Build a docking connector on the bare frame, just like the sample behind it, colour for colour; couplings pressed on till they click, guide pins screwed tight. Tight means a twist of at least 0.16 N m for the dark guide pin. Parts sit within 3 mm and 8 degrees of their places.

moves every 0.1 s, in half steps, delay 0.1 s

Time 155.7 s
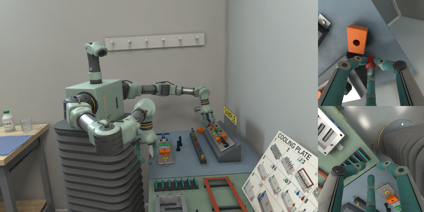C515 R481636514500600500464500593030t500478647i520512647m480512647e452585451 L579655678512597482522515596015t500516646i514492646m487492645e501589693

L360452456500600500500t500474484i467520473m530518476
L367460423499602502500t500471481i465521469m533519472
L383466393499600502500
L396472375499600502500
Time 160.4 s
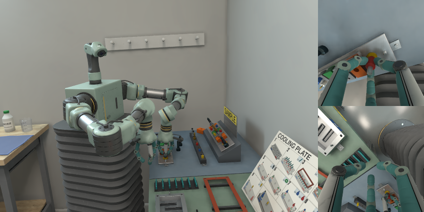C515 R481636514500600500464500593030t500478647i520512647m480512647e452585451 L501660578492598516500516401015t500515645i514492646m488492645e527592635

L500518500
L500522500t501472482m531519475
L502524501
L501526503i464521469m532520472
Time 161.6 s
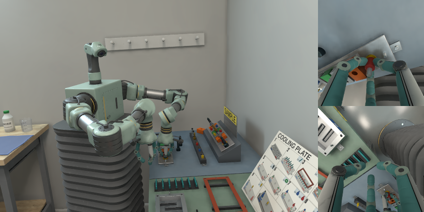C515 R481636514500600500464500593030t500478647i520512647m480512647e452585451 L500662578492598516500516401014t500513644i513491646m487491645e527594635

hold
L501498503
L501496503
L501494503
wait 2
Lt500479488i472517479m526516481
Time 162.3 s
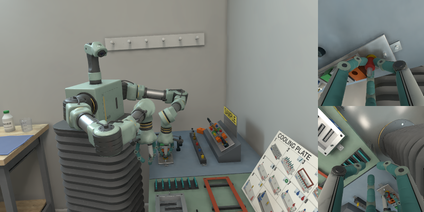C515 R481636514500600500464500593030t500478647i520512647m480512647e452585451 L500662578492598516500516401014t500514644i513491646m487491645e527594635

L501498503t500493497i489507495m510506495
Lt500501500i501500500m499500500
L501496503t500502500i501499500m499499500
L501486503t500503499i502499499m498499499
L499472502i502499499
L499452502t500501500m499499500
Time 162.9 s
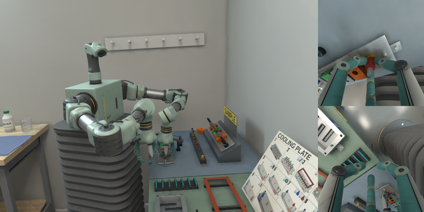C515 R481636514500600500464500593030t500478647i520512647m480512647e452585451 L501662578492598516500516401020t500517645i515489647m484490646e527593635

L497434501m499499500
L497414501498496499500m500499500
L498396503498492499500t500502501i503499501m499500501
L501376507497488498500t500503501m498500501
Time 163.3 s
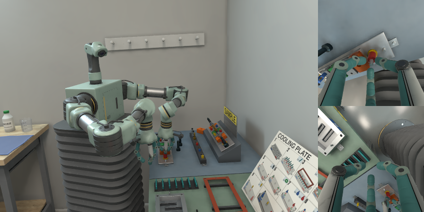C515 R481636514500600500464500593030t500478647i520512647m480512647e452585451 L501653578492598516500516401023t500519645i517489646m483489645e528588635

L506364517497484498500t500503501i502500500
L518372538497484498500t500502501i501500500m498500501
L532394562497484498500t500502501
L549428592497484498500
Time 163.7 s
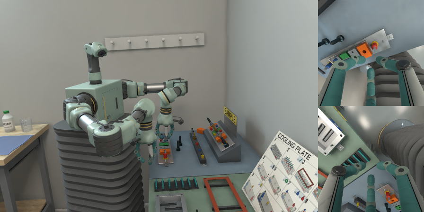C515 R481636514500600500464500593030t500478647i520512647m480512647e452585451 L502634580493599513508514401028t500522646i519488647m481489646e528575639

L563458616497482498500
L574480633497480498500
L578490643497480498500
L579496645497480498500
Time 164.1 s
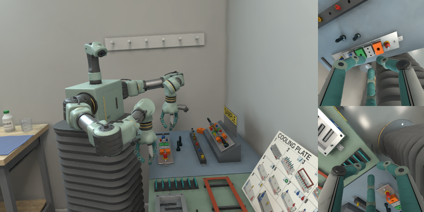C515 R481636514500600500464500593030t500478647i520512647m480512647e452585451 L511625595493599510517511402029t500523647i519488647m481489647e523569659

L580496644497480496500
L580498644497480496500
L580498644497480496500
L580498644497480496500
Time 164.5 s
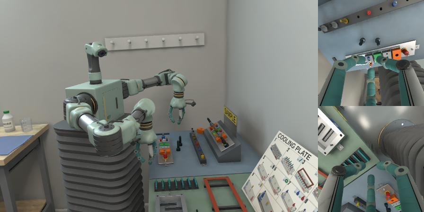C515 R481636514500600500464500593030t500478647i520512647m480512647e452585451 L523625617493599507528509404029t500523647i519488647m481489647e511568681

L580498644497480496500
L580498644498480495500
L580498644498480495500
L578498643498480495500
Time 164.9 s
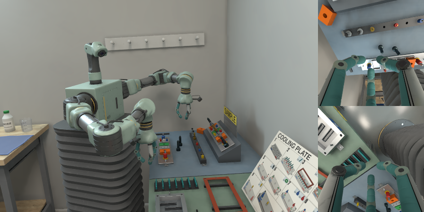C515 R481636514500600500464500593030t500478647i520512647m480512647e452585451 L536625639493600504538507408029t500523647i519488647m481489647e500569695

L578498643498480495500
L578498643498482495500
L577500640498482495500
L572514630498482495500
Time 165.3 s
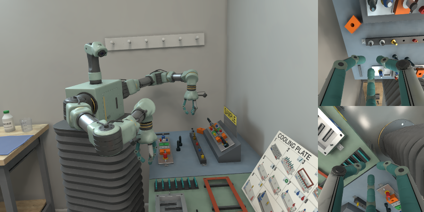C515 R481636514500600500464500593030t500478647i520512647m480512647e452585451 L549625661495600502548504412029t500523647i519488647m481489647e494570700

L563536613498482495500
L548570586500482496500
L533602560500482496500
L518624533500482496500
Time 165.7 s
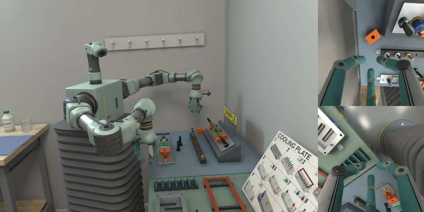C515 R481636514500600500464500593030t500478647i520512647m480512647e452585451 L560630680497600500556502417029t500523647i519488647m481489647e493572701

L506632515498484495500
L500616504498488495500
L496592500498492495500
L497556498
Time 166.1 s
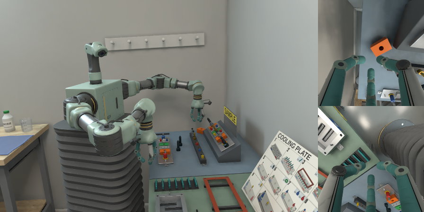C515 R481636514500600500464500593030t500478647i520512647m480512647e452585451 L562649685499600500563501422029t500523647i519488647m481489647e495579700

hold
L497508496501498498500
hold
hold
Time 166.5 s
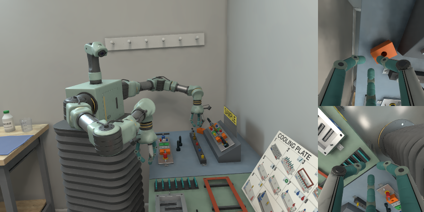C515 R481636514500600500464500593030t500478647i520512647m480512647e452585451 L562657685500600499564500424029t500523647i519488647m481489647e495581700

hold
Lt500512500i493504501m507504501
Lt500519502
Lt500523503i492505500m508505500
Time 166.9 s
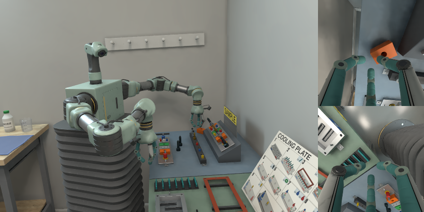C515 R481636514500600500464500593030t500478647i520512647m480512647e452585451 L562657685500600500565500424030t500526647i518489647m482489647e495581700

Lt500523501m505503499
Lt500524499i497502499
Lt500522497
Lt500515498
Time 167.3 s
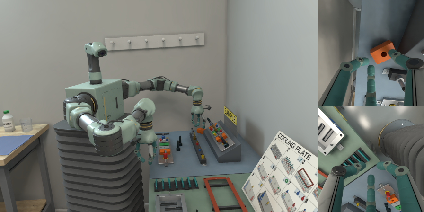C515 R481636514500600500464500593030t500478647i520512647m480512647e452585451 L562657684500600500565500424038t500556649i511493647m489494647e495581700

Lt500510499
Lt500507500
hold
hold
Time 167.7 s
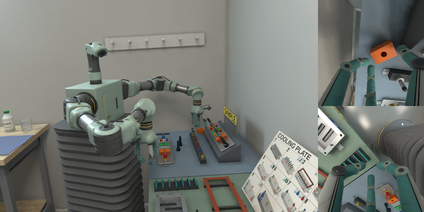C515 R481636514500600500464500593030t500478647i520512647m480512647e452585451 L562657684500600500565500424049t500574647i510494647m489494647e495581700

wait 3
L497494498
hold
hold
L497496498
hold
hold
L497510496500502500500t500502500
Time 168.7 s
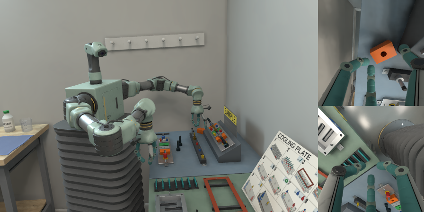C515 R481636514500600500464500593030t500478647i520512647m480512647e452585451 L562657684500600500565500424051t500576647i510494647m489494647e495581700

L498522492
L498532492
L497532494
L497522496
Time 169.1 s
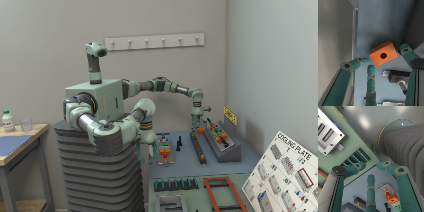C515 R481636514500600500464500593030t500478647i520512647m480512647e452585451 L562660684500600500564500423052t500578647i510494647m489494647e495582699

hold
hold
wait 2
Lt500492502
Lt500489503
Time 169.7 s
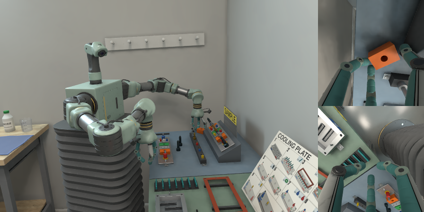C515 R481636514500600500464500593030t500478647i520512647m480512647e452585451 L562663683500600500564500423052t500578647i510494647m489494647e496583699

Lt500489503
Lt500488502
Lt500488502
Lt500488501i500501500m501501499
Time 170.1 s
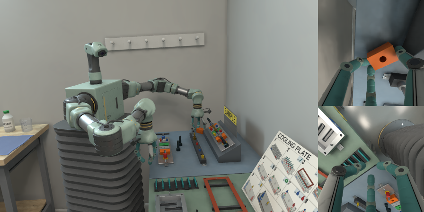C515 R481636514500600500464500593030t500478647i520512647m480512647e452585451 L562663683500600500564500423044t500566650i510493647m490494647e496583699

Lt500488501i500503499m501503498
Lt500487501i500506499m500505498
Lt500487501i498507498m501507498
Li497508497m503508497
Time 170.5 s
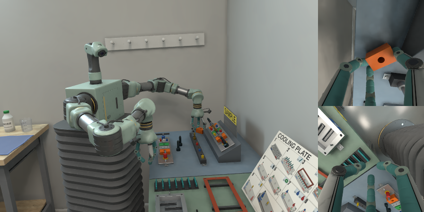C515 R481636514500600500464500593030t500478647i520512647m480512647e452585451 L562663683500600500564500423043t500561651i510491647m490491647e496583699

Lm502507498
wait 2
L498494499
L497484498500502500500
L490458485500506500500
L479426468500512500500
L462406437500520500500
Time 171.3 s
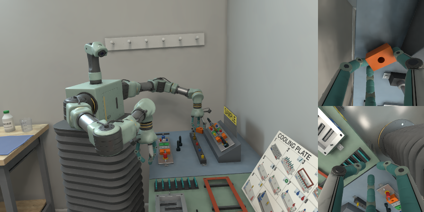C515 R481636514500600500464500593030t500478647i520512647m480512647e452585451 L562662683500600500564500423042t500561651i510491647m490491647e495583699

L447400411500528500500
L433408387500532500500
L426420374500534500500
L421432366500534500500
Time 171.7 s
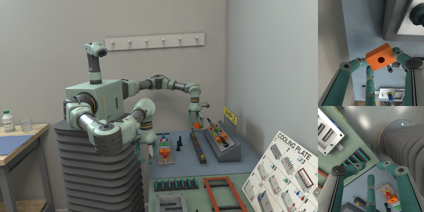C515 R481636514500600500464500593030t500478647i520512647m480512647e451585451 L556648672500600500553500415042t500561651i510491647m490491647e492578702

Re502502501 L419442363500534500500e523478483
L417448357499534502500
L416454356499534502500
L414460355499534502500
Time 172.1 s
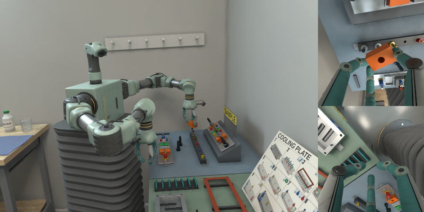C515 R481636514500600500464500593030t500478647i520512647m480512647e452585451 L544638651501600500537500407042t500561651i510491647m490491647e494575701

L416464356499534502500
L416470359500534500500
L418478364500532500500
L429488382500526500500
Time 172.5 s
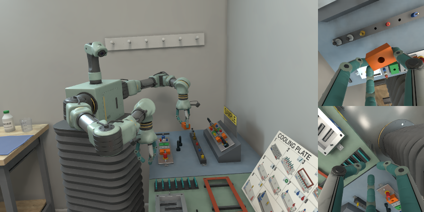C515 R481636514500600500464500593030t500478647i520512647m480512647e452585451 L532633629500600500520500402042t500561651i510491647m490491647e502573693

L441498405499518502500
L463500440499510502500
L479500468
hold
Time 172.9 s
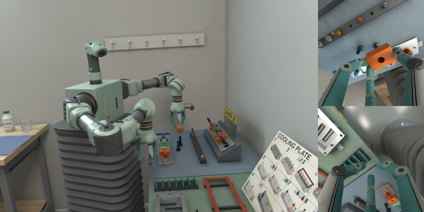C515 R481636514500600500464500593030t500478647i520512647m480512647e452585451 L522632612500600500508500400042t500561651i510491647m490491647e511573682

hold
hold
hold
hold
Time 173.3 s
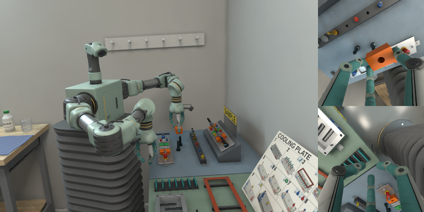C515 R481636514500600500464500593030t500478647i520512647m480512647e452585451 L521632611500600500507500400042t500561651i510491647m490491647e512573681

hold
L497498501
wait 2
B500500504
B499500516
B498499534
B496499551
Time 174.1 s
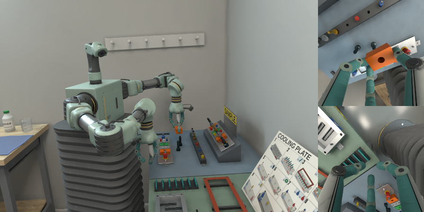C515 R482636515500600500462500593030t500478647i520512647m480512647e453585451 L521632613500600500509500400042t500561651i510491647m490491647e511573682

B495499563
B495499570
B495498572
L500498500 B496498568
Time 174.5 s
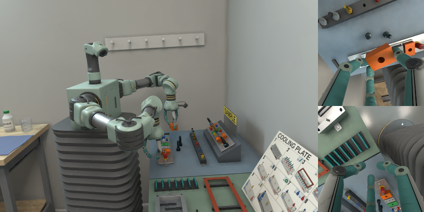C515 R489636528500600500448500585030t500478647i520512647m480512647e472585460 L512632630500600500525500403042t500561651i510491647m490491647e491573697

B496499557
B497499543
B498499525
L497496498
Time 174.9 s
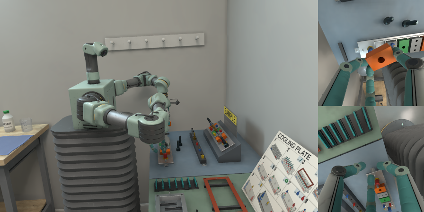C515 R496636541500600500435500576030t500478647i520512647m480512647e489585472 L502633647500600500540500408042t500561651i510491647m490491647e470573709

hold
hold
hold
hold
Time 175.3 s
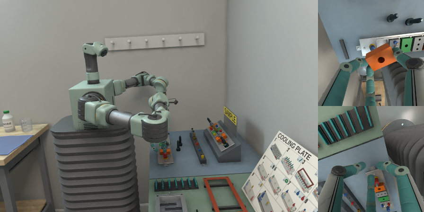C515 R496636542500600500434500575030t500478647i520512647m480512647e491585473 L500632648500600500541500409042t500561651i510491647m490491647e467573710

hold
L489514487500468500500
L482530474500434500500
L476550461500400500500
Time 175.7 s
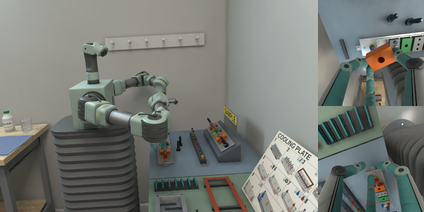C515 R496636543500600500434500575030t500478647i520512647m480512647e491585473 L500633648500600500543500410042t500561651i510491647m490491647e468573710

L473558455500384500500
L469564453498374499500
L470564456498374499500
L471566458499388497500
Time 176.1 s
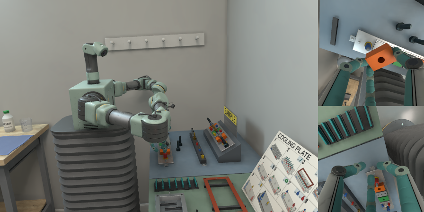C515 R496636542500600500434500575030t500478647i520512647m480512647e491585473 L497641642500600500584500446042t500561651i510491647m490491647e471582707

L477566464500412500500
L482558474500444500500
L490544485500470500500
L494526494
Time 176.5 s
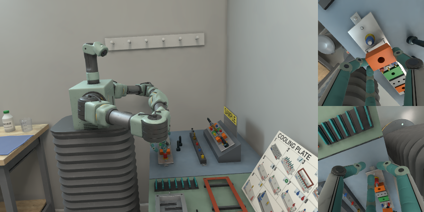C515 R496636542500600500434500575030t500478647i520512647m480512647e491585473 L493652636500600500600500496042t500561651i510491647m490491647e474593703

hold
hold
hold
hold
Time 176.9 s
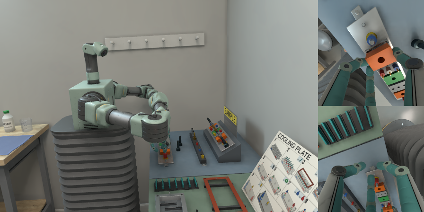C515 R496636542500600500434500575030t500478647i520512647m480512647e491585473 L492655635500600500600500501042t500561651i510491647m490491647e474595703

L500500500
L501502498500498500500
L501506498
L501508498
L501510498
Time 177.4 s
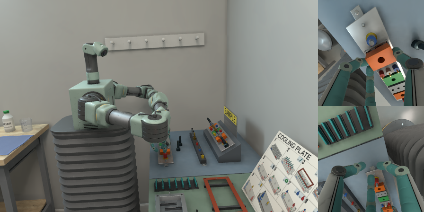C515 R496636542500600500434500575030t500478647i520512647m480512647e491585473 L493656635500600500600500502042t500561651i510491647m490491647e474596703

L498510499
L498510499
L497512501
L498512499
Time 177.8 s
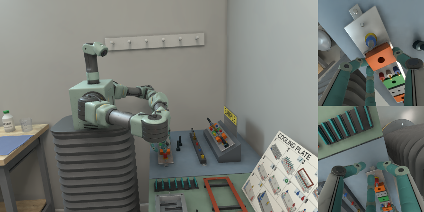C515 R496636542500600500434500575030t500478647i520512647m480512647e491585473 L493658635500600500600500502042t500561651i510491647m490491647e473597702

L498512499
L498510499
hold
hold
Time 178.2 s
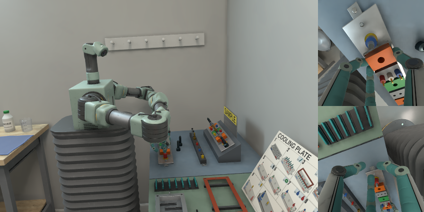C515 R496636542500600500434500575030t500478647i520512647m480512647e491585473 L493660635500600500600500502042t500561651i510491647m490491647e473598702

hold
Lt500510498i503498500m497498500
Li503499500m497499500
Lt500510498i504500500m496500500
Lt500510498i504501500m496501500
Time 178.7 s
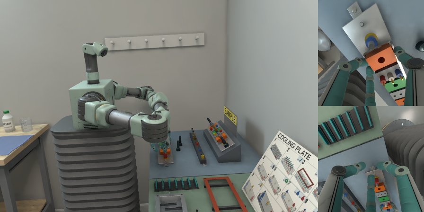C515 R496636542500600500434500575030t500478647i520512647m480512647e491585473 L493661635500600500600500502049t500568649i511490647m488490647e473598702

Lt500510497i504501500m496501500
Lt500509497i504501500m496501500
Lt500507498i504500500m496500500
Li503499500m497498500
